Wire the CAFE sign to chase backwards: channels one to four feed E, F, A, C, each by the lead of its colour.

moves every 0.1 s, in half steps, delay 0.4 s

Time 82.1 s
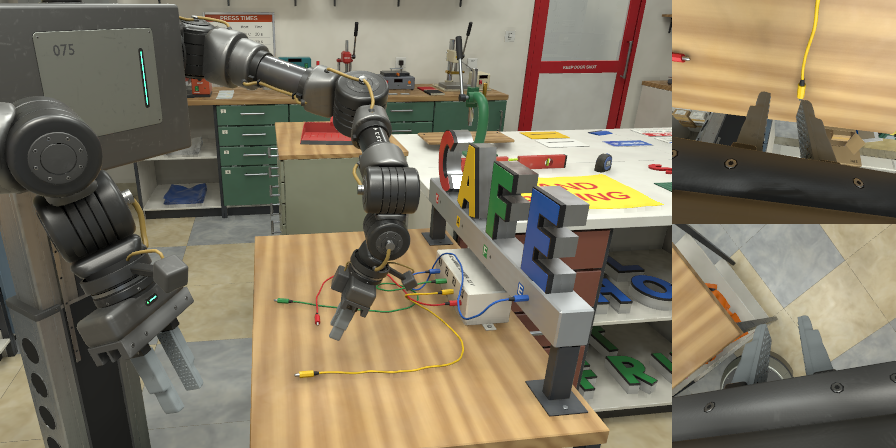C522 R462599365539591488471500404028e386527339 L499640457461592501503503400028e511544506

hold
hold
hold
hold
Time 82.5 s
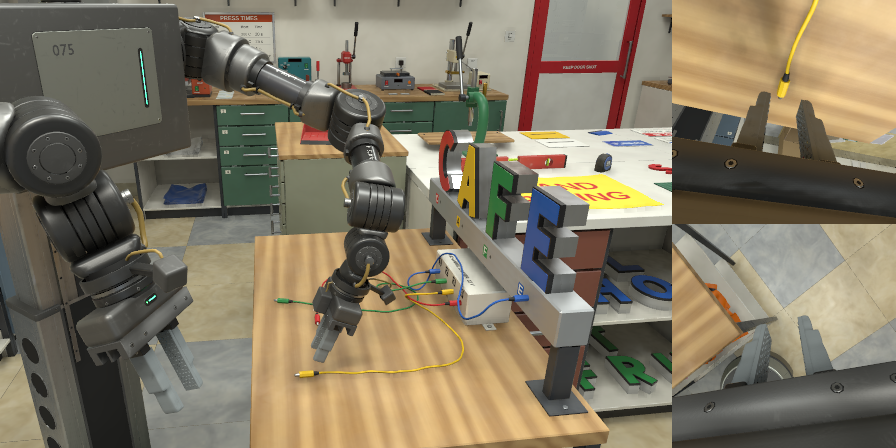C522 R462599365539591488471500404028e386527339 L493647452462592494517501401028e510553509

L492516501
L484534501
L478548502
L482546500
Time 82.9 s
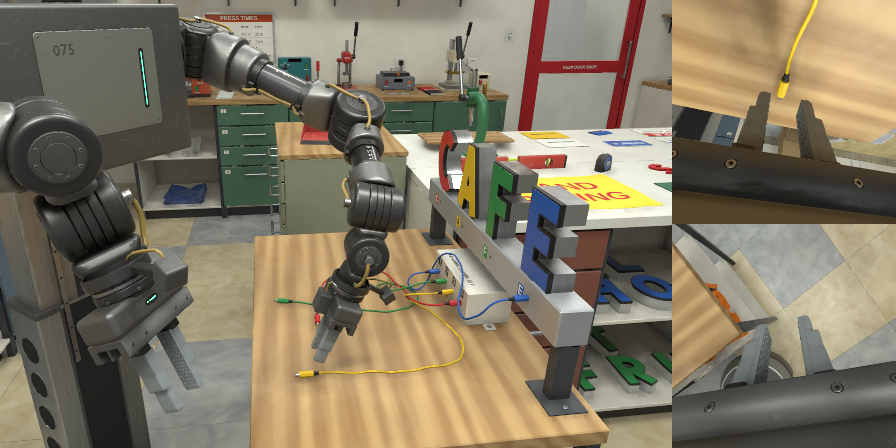C522 R462599365539591488471500404028e386527339 L493647452462592494517500401028e510554509

L486536499498500500500
L488524499
L494512499
hold
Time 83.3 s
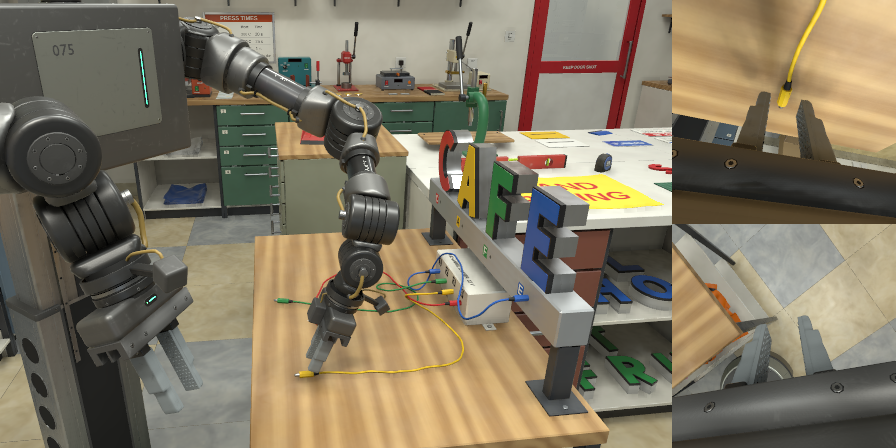C522 R462599365539591488471500404028e386527339 L490654452462592494517500401028e508557509

hold
L500500502500500500472
hold
hold
